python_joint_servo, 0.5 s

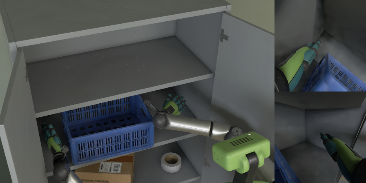R joints 104 -20 -95 49 38 -95 128, 690 156 124, 66 7 -74, 50 -78 37, 30, tips 55 104 74, 27 144 97, 4 153 102, -17 145 97, -39 121 88. L joints 31 36 45 85 64 -56 33, 568 650 138, 88 -47 -7, -48 -84 -26, 30, tips 56 -104 75, 27 -143 97, 4 -153 102, -17 -145 97, -40 -123 85. Camera -862 481 1357, 81 -10 -58, -12 -99 0
right.servo_j([1.817, -0.348, -1.663, 0.863, 0.669, -1.666, 2.231])
right.gripper.move(0.030)
right.move_thumb(0.055, 0.104, 0.074)
right.move_index(0.027, 0.144, 0.097)
right.move_middle(0.004, 0.153, 0.102)
right.move_ring(-0.017, 0.145, 0.097)
right.move_little(-0.039, 0.121, 0.088)
left.servo_j([0.537, 0.634, 0.791, 1.492, 1.109, -0.978, 0.571])
left.gripper.move(0.030)
left.move_thumb(0.056, -0.104, 0.075)
left.move_index(0.027, -0.143, 0.097)
left.move_middle(0.004, -0.153, 0.102)
left.move_ring(-0.017, -0.145, 0.097)
left.move_little(-0.040, -0.123, 0.085)

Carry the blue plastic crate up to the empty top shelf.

right.servo_j([1.709, -0.332, -1.648, 0.696, 0.408, -1.256, 2.402])
right.move_index(0.027, 0.143, 0.097)
right.move_middle(0.005, 0.153, 0.102)
right.move_ring(-0.018, 0.145, 0.098)
right.move_little(-0.039, 0.120, 0.088)
left.servo_j([0.535, 0.589, 0.816, 1.481, 1.152, -0.998, 0.631])
left.move_little(-0.039, -0.122, 0.086)
